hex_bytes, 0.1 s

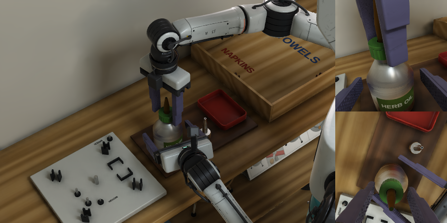R -34 1058 1008, 0 100 0, 72 0 -69, 64. L -35 1136 1011, -34 37 86, 93 0 37, 112. Base. Camera 2013, -2 72 69, 100 3 0

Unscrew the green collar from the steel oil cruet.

800801806800800800CFE8058007FF800800800700800800800
